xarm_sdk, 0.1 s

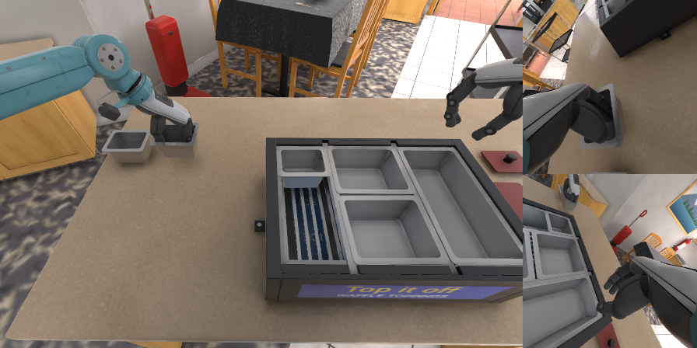R 518 -349 186, 0 0 -100, 82 58 0, 27, tips 15 26 125, 21 68 125, 4 67 125. L 604 207 54, -9 20 -98, -39 89 22, 16, tips 15 -32 124, 21 -64 125, 4 -63 124. Base. Head 0 50. Camera 182 0 458, 64 0 -77, 0 -100 0
right.set_servo_cartesian([517.5, -349.4, 186.4, 179.9, 0.2, 125.2])
right.set_gripper_position(236)
right.move_thumb(14.6, 25.8, 124.7)
right.move_index(20.7, 67.6, 125.1)
right.move_middle(4.5, 67.3, 125.3)
left.set_servo_cartesian([604.0, 206.7, 53.8, 167.2, 0.2, -156.4])
left.set_gripper_position(142)
left.move_thumb(14.9, -32.4, 123.7)
left.move_index(20.6, -64.1, 125.3)
left.move_middle(4.4, -62.7, 124.4)
base.move(0.0, 0.0, 0.0)
head.move(0.1, 50.1)

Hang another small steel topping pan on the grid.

right.set_servo_cartesian([517.5, -349.5, 186.3, 179.9, 0.2, 125.2])
right.set_gripper_position(234)
right.move_thumb(14.8, 25.6, 124.2)
right.move_index(20.6, 67.6, 125.1)
right.move_middle(4.5, 67.5, 125.2)
left.set_servo_cartesian([593.0, 194.6, 93.8, 167.2, 0.2, -156.4])
left.set_gripper_position(247)
left.move_thumb(15.9, -23.4, 125.7)
left.move_index(20.6, -64.2, 125.3)
left.move_middle(3.4, -69.7, 126.4)
base.move(0.0, -0.2, 0.0)
head.move(0.2, 50.0)
